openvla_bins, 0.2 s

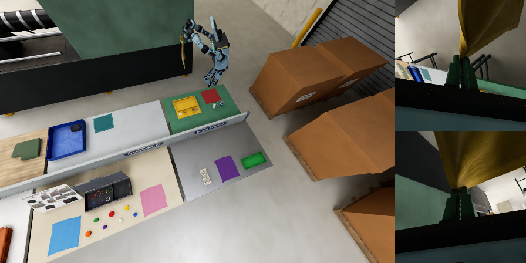R -261 -1610 2185, -65 42 63, 1 84 -54, 4. L -223 -1387 2079, -65 41 64, 76 41 51, 5. Base. Camera 1829, 6 -44 -90

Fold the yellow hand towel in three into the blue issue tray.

128 128 128 128 128 128 14 128 128 128 128 128 128 14 162 128 143
